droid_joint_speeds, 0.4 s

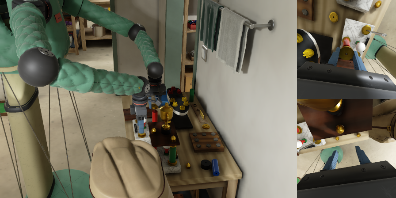R joints 80 74 -112 121 69 -65 46, 562 -433 212, 0 0 -100, 9 -100 0, 56. L joints 63 12 -91 95 63 -85 -1, 645 -175 180, 0 0 -100, -100 -9 0, 40. Torso joints 946. Base. Camera 549 -1619 980, 4 88 -46, 100 -4 0

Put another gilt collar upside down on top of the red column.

[0.00, 0.00, 0.00, 0.00, 0.00, 0.00, 0.00, 0.49, -0.02, 0.00, -0.01, -0.03, -0.02, 0.02, -0.01, 0.73, 0.000, 0.000, 0.000, 0.000]
